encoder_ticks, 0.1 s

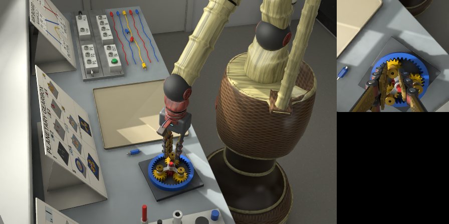R joints -55 11 38 90 0 40 166, 340 452 76, 0 0 -100, -94 35 0, 21. Torso joints 138. Base. Camera 265 1357 1085, 8 -73 -67, -99 -14 4
1417,2176,2480,3074,2049,2504,3937,21,138,0,0,2048

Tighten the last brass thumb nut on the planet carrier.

1417,2175,2480,3075,2049,2505,3938,36,138,0,0,2048
